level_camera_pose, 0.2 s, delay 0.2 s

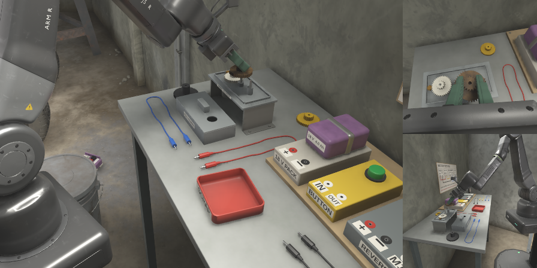R 102 431 892, 65 73 23, 33 0 -94, 22. Base. Camera 593, 0 59 81, 100 -1 0
R526608473565573523533500406022 B500500500

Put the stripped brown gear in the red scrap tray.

R522611448568573508511500401000
